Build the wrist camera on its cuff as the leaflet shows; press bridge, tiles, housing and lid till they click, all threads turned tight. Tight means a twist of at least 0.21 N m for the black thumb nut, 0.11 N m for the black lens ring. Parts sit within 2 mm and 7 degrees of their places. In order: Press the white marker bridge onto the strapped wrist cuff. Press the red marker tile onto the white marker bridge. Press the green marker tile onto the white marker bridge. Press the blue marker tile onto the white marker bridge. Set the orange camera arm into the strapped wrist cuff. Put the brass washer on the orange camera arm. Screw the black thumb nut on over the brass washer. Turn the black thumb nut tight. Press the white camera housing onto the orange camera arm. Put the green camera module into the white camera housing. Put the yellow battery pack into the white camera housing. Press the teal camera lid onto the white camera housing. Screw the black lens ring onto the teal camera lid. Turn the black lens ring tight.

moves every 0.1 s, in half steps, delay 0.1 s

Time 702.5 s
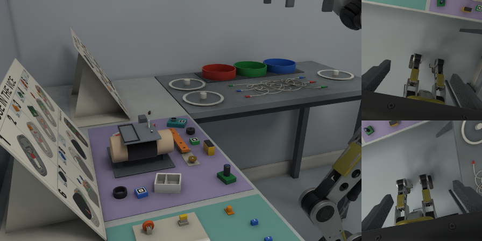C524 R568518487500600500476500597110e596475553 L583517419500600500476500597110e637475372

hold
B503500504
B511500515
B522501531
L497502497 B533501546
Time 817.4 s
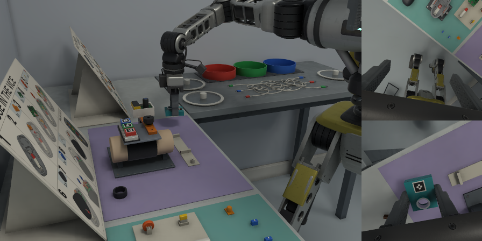C524 R496596493500600500527500404045e541525548 L574517361500600500433500574110e644475346

R481452472500416500500
R481456472500416500500
R481454472500416500500
R481454470500414500500
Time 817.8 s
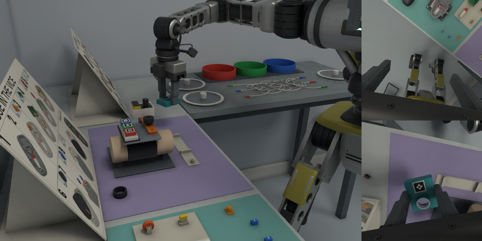C524 R492585487500600500578500438045e536525544 L574517361500600500433500574110e644475346

R481454470500414500500
R481456472500416500500
R483456472500416500500
R483462472500416500500
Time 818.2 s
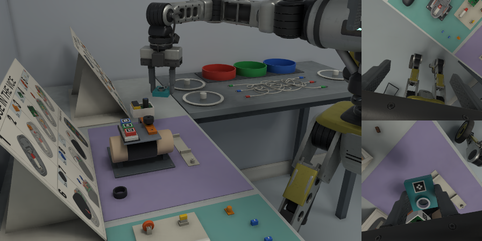C524 R488576481500600500600500496045e530525540 L574517361500600500433500574110e644475346

R483468470500414500500
R481474470500414500500
R481478472500416500500
R481484472500416500500
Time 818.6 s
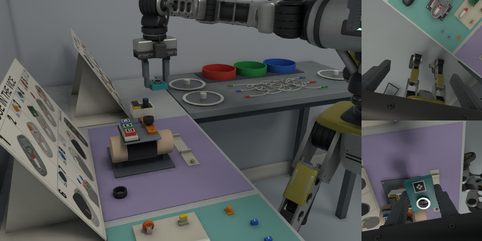C524 R485570475500600500587500549045e525525536 L574517361500600500433500574110e644475346

R481488472500416500500
R481494472500416500500
R481496472500416500500e478494473 Le500500500
R483502472500414500500e480492473
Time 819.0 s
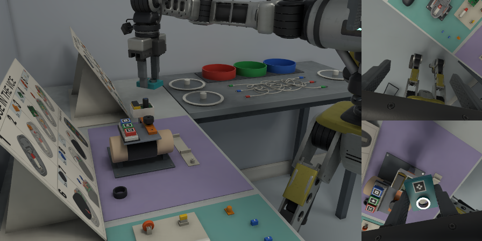C524 R480568469501600500535500594045e518525528 L574517361500600500433500574110e644475346

R483506472499416502500e484494475
R484512475500426500500
R487514478500438500500
R491518484500456500500
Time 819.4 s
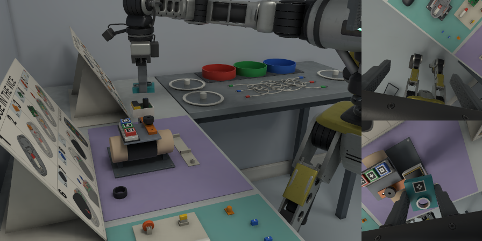C524 R477570463500600500481500598045e515524523 L574517361500600500433500574110e644475346

R495520492499472502500
R497514497499486502500
hold
R500500500
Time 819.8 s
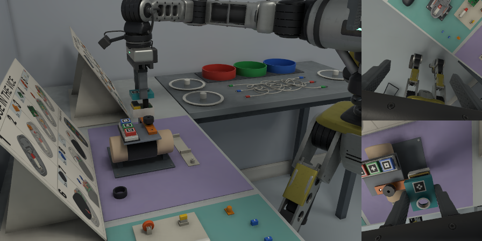C524 R476573462499600500468500595045e514525523 L574517361500600500433500574110e644475346

R500500500501500498500
hold
hold
R500502500
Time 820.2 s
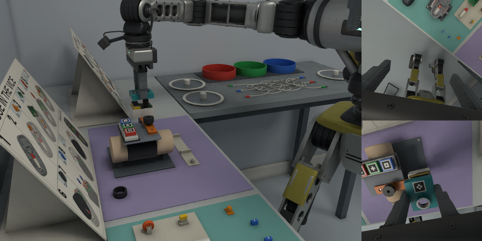C524 R476573462500600500468500595045e514525522 L574517361500600500433500574110e644475346

R500506500
R500510500
R499512502
R499512502
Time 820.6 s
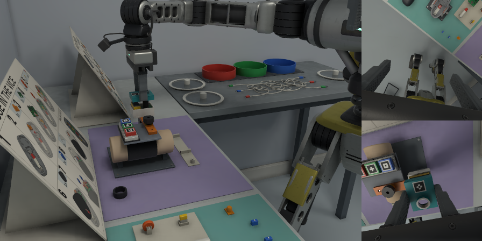C524 R476575462500600500468500595045e514525523 L574517361500600500433500574110e644475346

R500512500
R500514500
R500514500
R500514500
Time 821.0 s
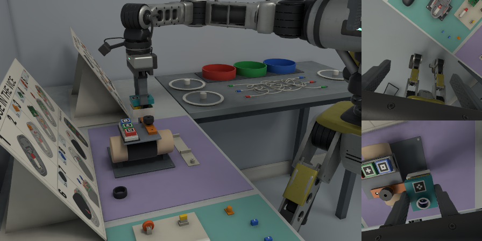C524 R476578462500600500468500595045e514526523 L574517361500600500433500574110e644475346

R500514500
R500514500
R500514500
R500518500
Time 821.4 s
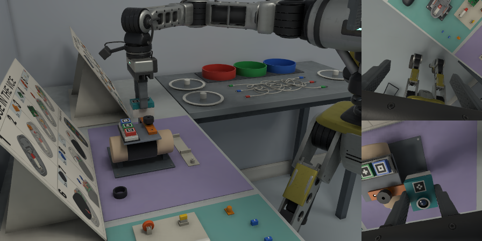C524 R476579462500600500468500595045e514526523 L575516361500600500433500574110e644475346

R500522500
R502522501
hold
hold
R502514501
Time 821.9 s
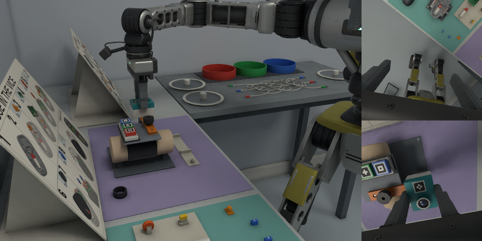C524 R476580462500600500468500595045e514526523 L575517361500600500433500574110e644475346

R500506500
R500500500
R500496500
hold
R502494501
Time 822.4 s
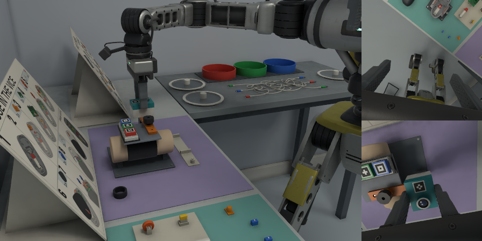C524 R476579462500600500468500595045e514526523 L574517361500600500433500574110e644475346

hold
hold
R500494500500500500510
R500494500500500500508
hold
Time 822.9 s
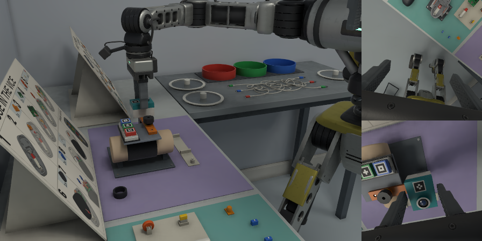C524 R476579462500600500468500595054e514526523 L574516361500600500433500574110e644475346

hold
R500500500
R501488498
R500472494
R498458478501504503500
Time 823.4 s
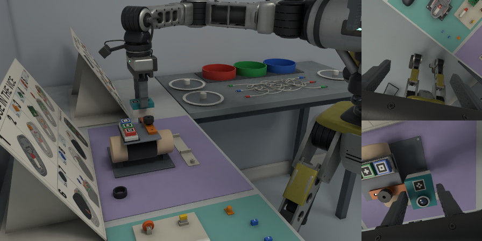C524 R476577462500600500468500595053e514526522 L574517361500600500433500574110e644475346

R494452457500508504494
R491468426500512506500
R488492404499516508500
R487512391499518508500e466494413
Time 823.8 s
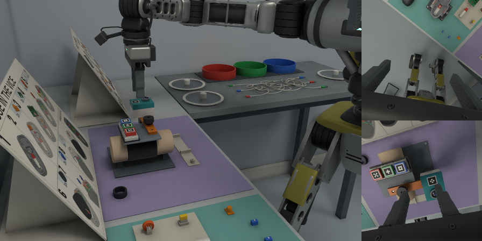C524 R474569450497600500474499597047e508524511 L574516361500600500433500574110e644475346

R487520391498518510500
R487520391498518510500
R486524393498518510500
R486536399498516510500
